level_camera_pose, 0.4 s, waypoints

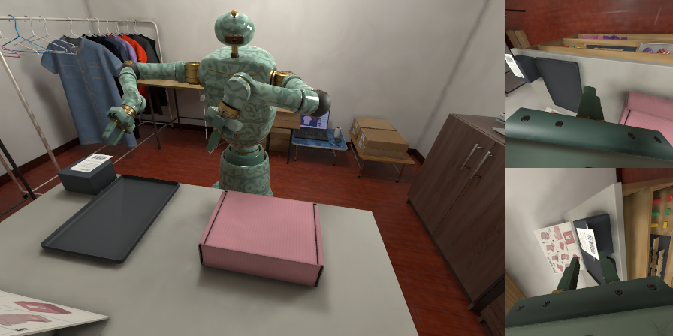R -533 397 792, -17 44 -88, 8 90 44, 36. L -124 350 663, -44 89 -14, 83 35 -43, 0. Base. Camera 1266, 2 54 84, 100 -4 0
R367599448483544412508590544036 L469588416456589486583535457000 B500500500

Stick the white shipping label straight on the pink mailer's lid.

R365607443483519403504598519036 L469587416
